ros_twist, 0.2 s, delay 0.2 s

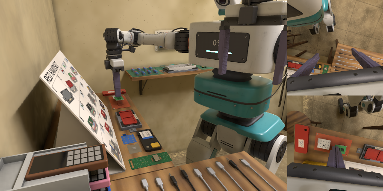R 358 -364 44, 0 0 -100, 33 95 0, 1. L 293 179 219, 0 0 -100, 0 100 0, 128. Base. Camera 819 423 358, -58 -74 -34, -78 62 -4

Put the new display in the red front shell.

right_twist: {linear: {x: 0.032, y: 0.072, z: 0.004}, angular: {x: 0.00, y: 0.00, z: -0.04}}
right_gripper: {position: 0.000}
left_twist: {linear: {x: 0.000, y: 0.000, z: 0.000}, angular: {x: 0.00, y: 0.00, z: 0.00}}
left_gripper: {position: 0.128}
cmd_vel: {linear: {x: 0.000, y: 0.000}, angular: {z: 0.00}}
